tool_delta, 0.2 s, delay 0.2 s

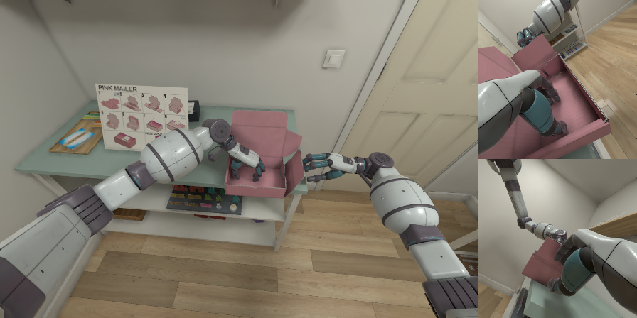R 268 605 491, -79 61 7, -61 -79 5, 47, tips 21 24 153, 30 92 155, 6 92 154. L 33 661 521, 0 100 0, -100 0 8, 52, tips 21 -21 154, 30 -93 155, 6 -94 154. Base. Head 6 47. Camera 1484, 0 73 69, 100 0 0

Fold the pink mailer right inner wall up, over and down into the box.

R498556533510500499501t500499500m500500500 L500501516498500500511t498505500i500488501m500499500 B500500500
